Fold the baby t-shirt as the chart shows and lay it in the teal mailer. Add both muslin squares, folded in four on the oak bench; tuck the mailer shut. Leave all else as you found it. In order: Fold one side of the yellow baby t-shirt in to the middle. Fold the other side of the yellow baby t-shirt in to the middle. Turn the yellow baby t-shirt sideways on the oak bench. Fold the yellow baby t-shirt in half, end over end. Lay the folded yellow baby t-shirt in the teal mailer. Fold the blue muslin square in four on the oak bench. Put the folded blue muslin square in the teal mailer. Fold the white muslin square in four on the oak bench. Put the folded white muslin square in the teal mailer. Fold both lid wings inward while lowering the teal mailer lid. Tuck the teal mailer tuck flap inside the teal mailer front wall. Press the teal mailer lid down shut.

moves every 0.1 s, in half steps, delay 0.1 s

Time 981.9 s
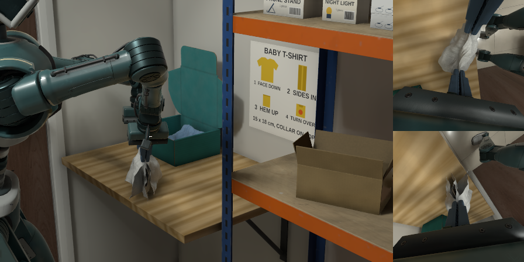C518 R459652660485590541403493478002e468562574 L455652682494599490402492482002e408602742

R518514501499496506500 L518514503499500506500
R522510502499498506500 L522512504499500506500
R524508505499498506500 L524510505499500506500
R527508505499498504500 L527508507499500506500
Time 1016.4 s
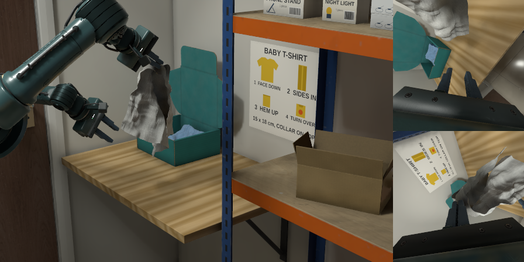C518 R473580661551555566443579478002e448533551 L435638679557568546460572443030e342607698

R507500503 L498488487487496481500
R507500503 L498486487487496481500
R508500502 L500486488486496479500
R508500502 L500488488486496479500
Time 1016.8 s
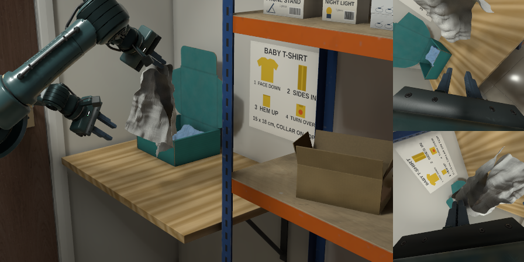C518 R475580662551555566443579478002e449533551 L434635676567562541475570434030e338609698

R510500502 L500488488485496483500
R509500504 L500486488485496485500
R507500503 L501488486483496484500
R507500503 L501488484483496482500
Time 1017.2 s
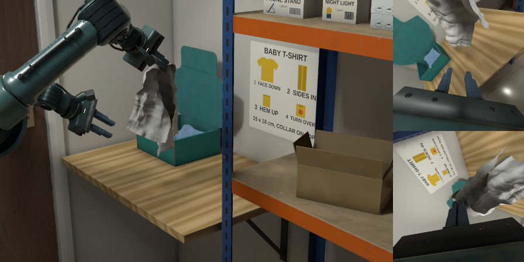C518 R476580662551555566443579478002e449534552 L434632673572559537485565426030e335611698

R508498502 L503488484483496482500
R508498502 L503486484483496484500
R510500502 L503486482483498484500
R510500502 L505486485483498482500
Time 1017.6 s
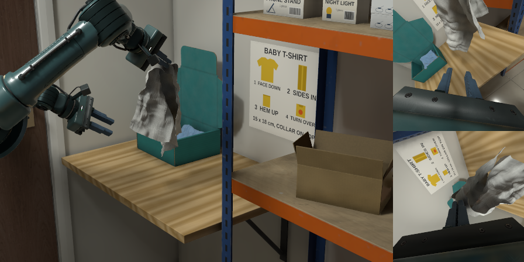C518 R478580663551555566443579478002e450535552 L435629669578554531495556417030e332613697

R508500502 L507488485483496482500e494506497
R507500503 L507488483483496484500e496508497
R509500504 L507486483483498484500
R508500502 L509488485483498484500
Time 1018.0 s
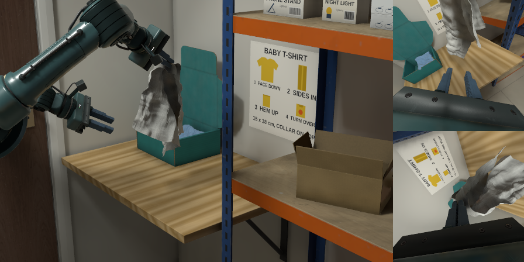C518 R480580663551555566443579478002e450536553 L436627666584547527503545411030e331616696

R508500502 L511488486480498486500
R508500502 L513488486478498488500
R507500503 L514490489478498490500
R507500503 L516490489480498490500
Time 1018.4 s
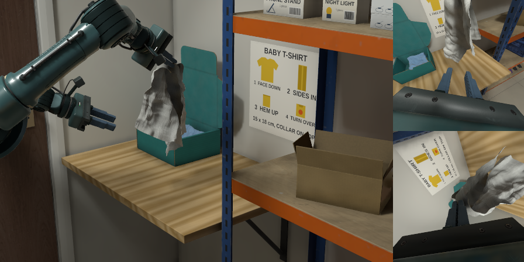C518 R482580663551555566443579478002e450536553 L439624663588543521508530405030e331619694

R509500504 L519490487480500490500
R510500502 L521488488478500488500
R508498502 L520488490478500488500
R508498502 L520490490480498490500
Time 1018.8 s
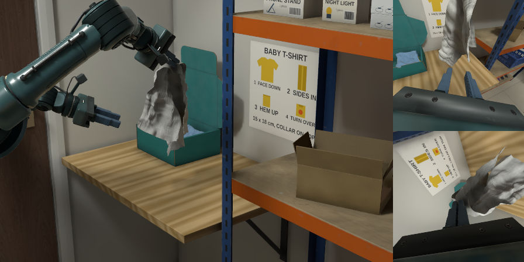C518 R484580664551555566443579478002e451537554 L443622660591538515511513401030e333622692

R506500503 L518492491483498493500
R506502503 L515494495487500493500
R504500501 L509498498
hold
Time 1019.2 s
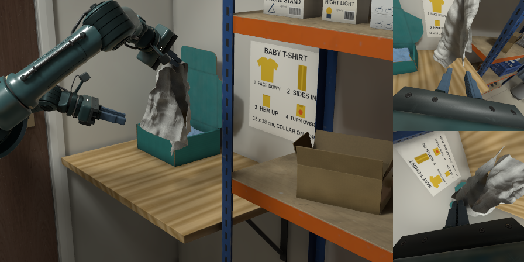C518 R485580665551555566443579478002e451538554 L447620659593535511512501401030e335624691

hold
hold
hold
hold
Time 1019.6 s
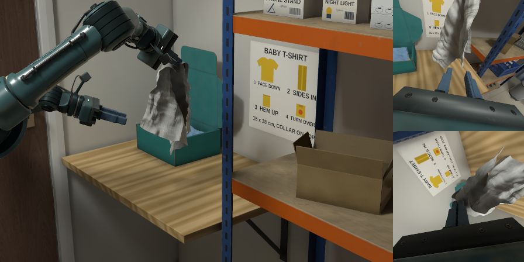C518 R485580665551555566443579478002e451538554 L447620659593535511512501401030e335624690

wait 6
L507502497498500498500
L513506494499498496500
L520510494501496494500
L524512492502496492500
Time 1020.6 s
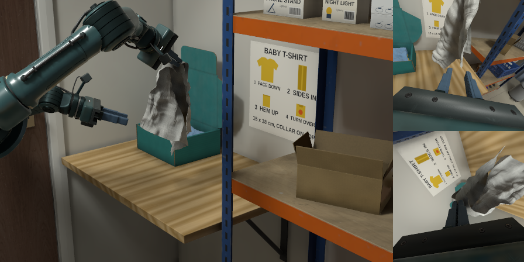C518 R485580665551555566443579478002e451538554 L449621658594533512513500401030e336626688

L526512493502496492500e517514485
L527510497501496494500e517512487
L527508499501498496500
L527510499
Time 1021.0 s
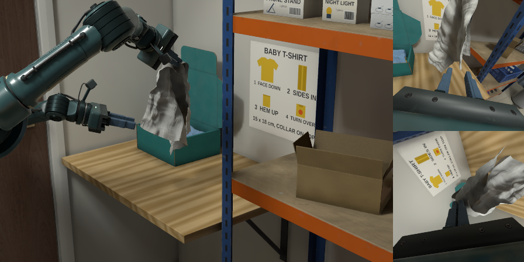C518 R485580665551555566443579478002e451538554 L454623657595528515515500401030e340629685

L528508503
L527508505
L523508507
L517504505
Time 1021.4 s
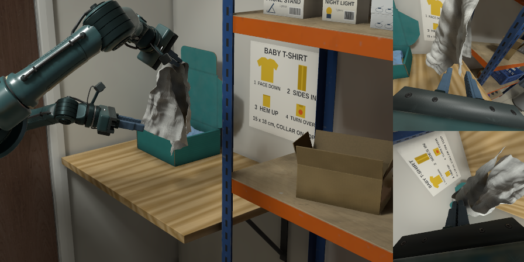C518 R485580665551555566443579478002e451538554 L460625657595527515515500401030e344630683

L510500502
hold
L500500500
hold
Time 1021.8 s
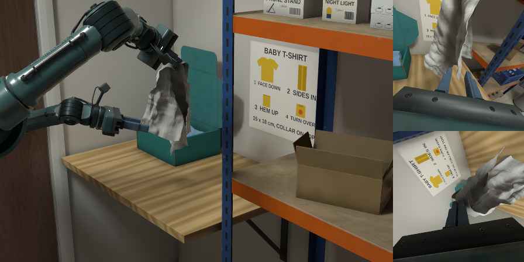C518 R485580665551555566443579478002e451538554 L462625658595527515515500401030e345630683

hold
hold
L500500502
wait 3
L500500500500500500493
hold
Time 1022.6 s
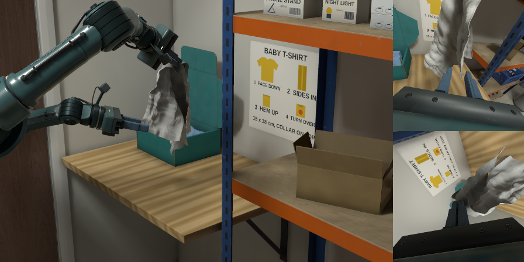C518 R485580665551555566443579478002e451538554 L462625658595527515515500401028e345629683

L500500500500500500493
L500500500500500500493
L500500500500500500493
L500500500500500500493
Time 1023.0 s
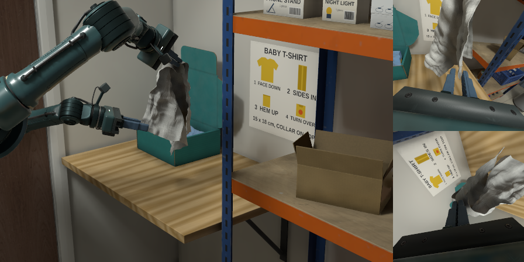C518 R485580665551555566443579478002e451538554 L462625658595527515515500401009e345629683

hold
L500500500500500500497
hold
L500500500500500500497
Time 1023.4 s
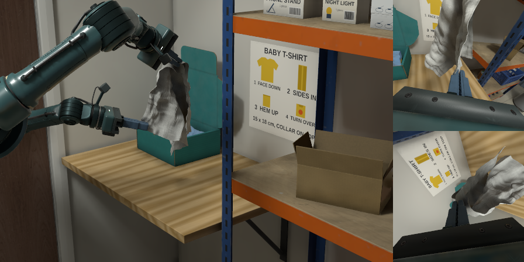C518 R485580665551555566443579478002e451538554 L462625658595527515515500401002e345629683

hold
hold
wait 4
R498502498 L497500506504500501500
R497506493 L494498511509500504500
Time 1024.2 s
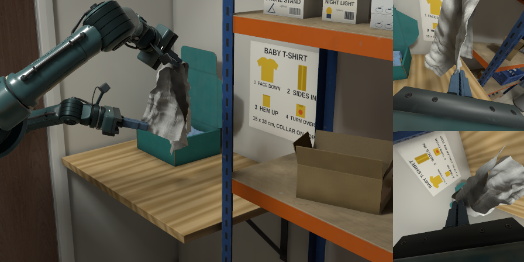C518 R485580665551555566443579478002e451538554 L462625658595527515515500401002e345629683

R496510489498500502500 L491496515513500509500
R494512487 L489496516516500511500
R494512487 L486496520518502512500
R496512487498502502500 L486496520520502512500
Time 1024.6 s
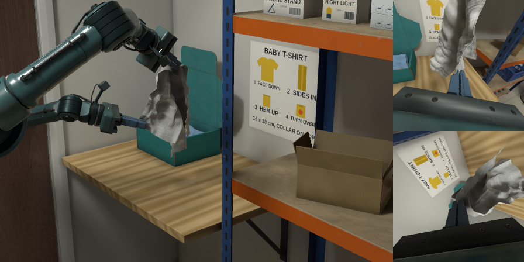C518 R484582662550556566442578477002e452537552 L460625662593532518515512402002e344625687

R496512487 L488494518520500510500
R494512487 L490494520518500510500
R494512487498500502500e497494493 L490494520518500512500e501472518
R496512489 L488494518518500512500e501472518
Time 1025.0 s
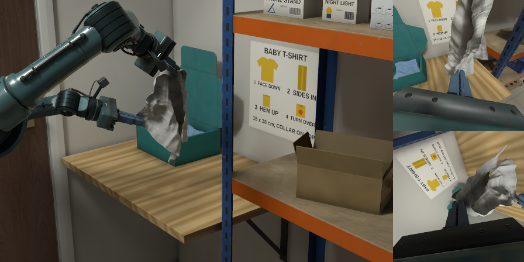C518 R483585659550557565442578477002e452537550 L457624666591536522512527405002e344620691

R496514491 L488492520518500510500
R496514489500502502500 L488492518518500512500
R496514489 L490492518520500512500
R496514491498500502500 L490492518518502512500
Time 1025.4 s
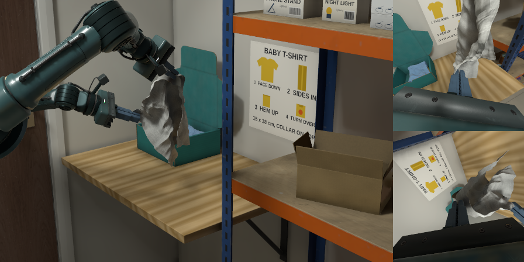C518 R482588657550559564440577477002e452537549 L455622670587540528510541410002e344615694

R498516491498500502500 L490492518516502513500
R496516491 L490490518516502513500
R496516491500502502500 L490488518518504514500
R498516491498502502500 L490488518518504514500
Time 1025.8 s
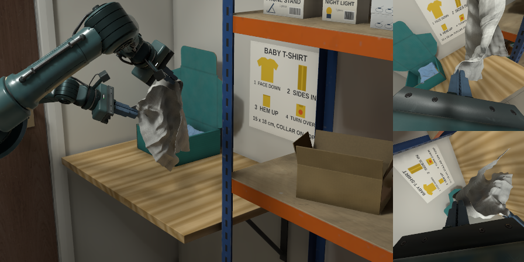C518 R481591655550560563440576476002e453538548 L453620674584544531503554416002e344610696

R498516491 L493488517515504515500
R496516489498500502500 L492488519515502515500
R496516489 L492488519518502514500
R496516491 L492488519518504514500
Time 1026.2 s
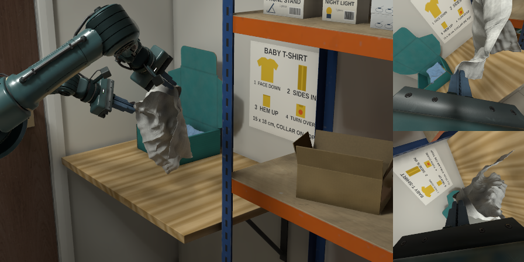C518 R481595653550561562438575475002e454539547 L451618678580549535495564423002e344605698

R495516493500502502500 L493486517516504513500
R498516491 L493486517516504513500
R498516491498500502500 L493488515515504515500
R496516491498500502500 L493488515515504515500
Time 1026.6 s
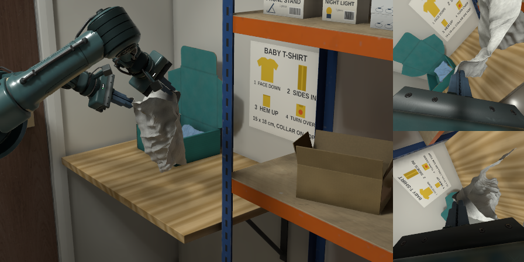C518 R480598651550562561437574476002e455540546 L449615682576552539486572432002e345600699

R495516493 L493488513513506515500e501474506
R497516493500502502500 L493490513513508515500e497474507
R496514491 L493488513513510515500e497478506
R496516491 L493488513513510515500e497478506
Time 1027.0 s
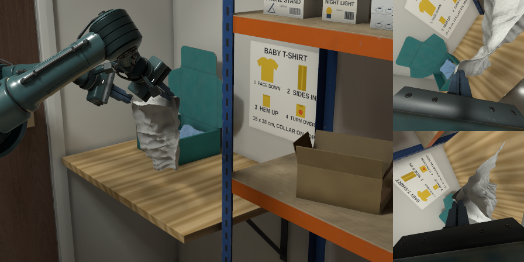C518 R479602649549563560436573476002e455541545 L448612685572556541474576441002e345595700

R495516493498502502500 L493488513513508515500
R495516493 L494490511513508515500
R495516493e500500500 L494490511513508515500
R498516491 L494488509514508513500
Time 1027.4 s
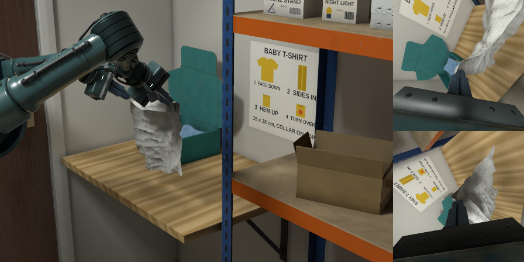C518 R478605648549564559436572475002e456542545 L446610688568560542462578451002e345590701

R497512493500500502500 L495490507512508511500
R499510496 L497494507508506510500
hold
R500502500 L500498500
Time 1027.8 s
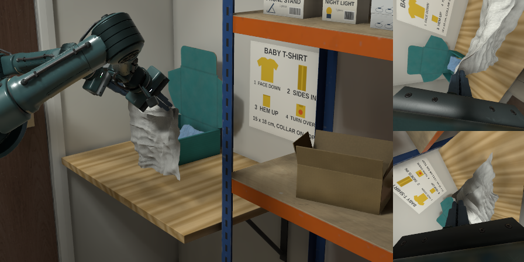C518 R478608646549565559435572475002e456543545 L445608690565562544453578459002e345588702

hold
hold
hold
hold
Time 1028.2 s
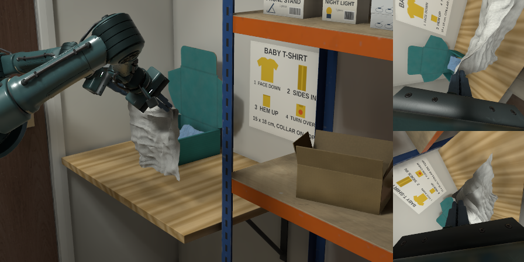C518 R478608646549565559435572475002e456543545 L445608689565562544453578459002e345588702

hold
R500500502
L500500500502500500500
hold
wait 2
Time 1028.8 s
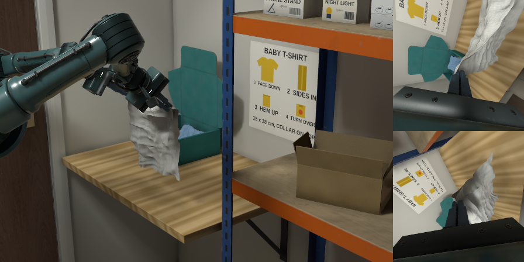C518 R478608647549565559435572475002e456543545 L445608689565561544453579460002e345588701

hold
R492500490 L493500493
R483500480 L483500482500500498500
R477502471 L474500475503500496500
R474504466 L469502470505500495500
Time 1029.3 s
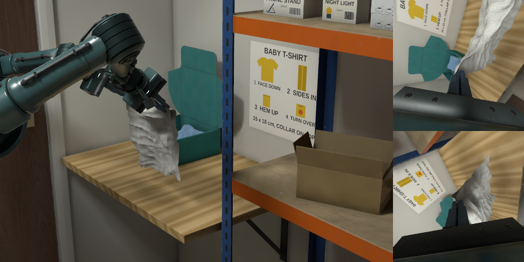C518 R474608643549564559435572475002e457542542 L442608686566560545454580460002e344589702

R474508464498502500500e498492479 L469504470
R474508466e498492481 L471504470503498496500
R475510471e499498482 L475506473505498497500
R479512473 L476508475505500497500
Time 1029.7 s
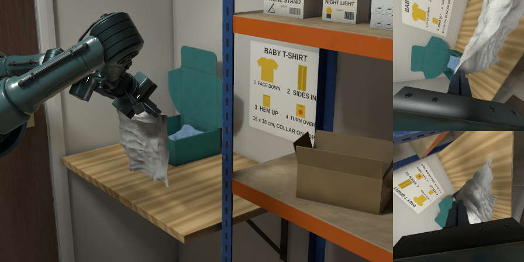C518 R469610636550565558435572476002e456542537 L436609680568556547458582462002e342590702

R480514476e510516482 L478508475
R480516476e516528481 L480512478500500498500
R482522476e515528485 L482522478
R484528479e510522492 L481530480
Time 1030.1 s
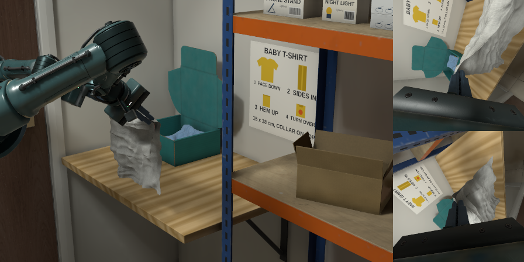C518 R465613630549565558435572475002e459546533 L431612675569555547459583463002e341592702

R483534480e509520498 L481538482
R483540482e510522500 L483542482500500502500
R487542485e512526502 L488542488
R492544488e511530506 L493544493500500502500
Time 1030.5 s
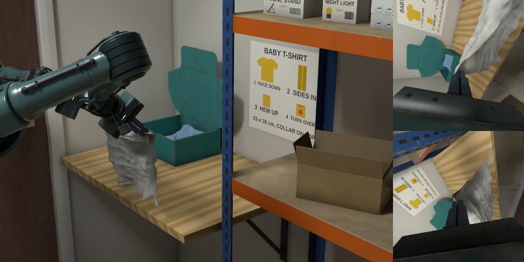C518 R461622626550565558435572475002e461551533 L428620671568556547458583463002e340597701

R495544493e513538505 L498542498500500502500
R500542498e516546501 L504542503498500502500
R504542503498498502500e514544503 L509544506497500504500
R507544505497498504500e509532508 L511544508
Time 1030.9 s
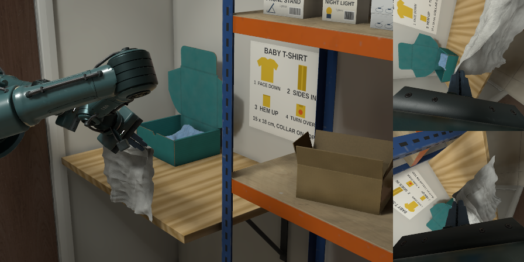C518 R461631626549565558435571475002e464560534 L428630671567557547457582462002e340601700

R509542506e506524509 L513540509500502502500
R511538508500500502500e504522513 L514534511498502502500
R514532511498500502500e505530507 L516528513497500504500
R516526513e506536501 L519526516
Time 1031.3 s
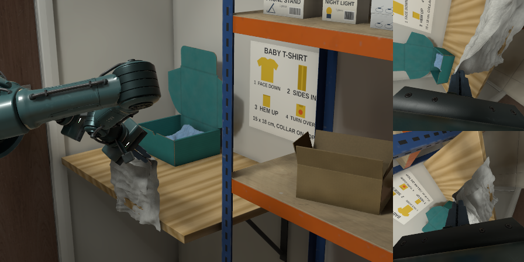C518 R463640628548567557433570474002e465566536 L431638674566559546455580461002e340603700

R521522516500498502500e503528505 L525522519
R527522519 L526520521500500502500
R530518524 L530518526
R532518525 L532518526498502502500e511494498
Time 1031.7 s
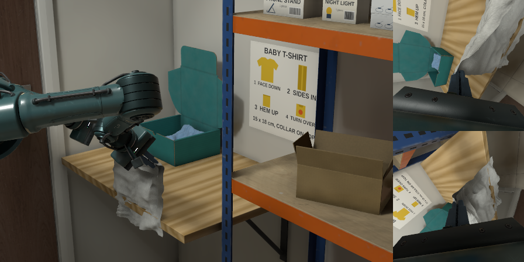C518 R469644632547568557433569473002e466571538 L437642678565560546454580460002e341604699

R533516527498500502500 L533516527
R533514527 L533514527
R534512525 L532512525500500502500
R532510525 L530510524
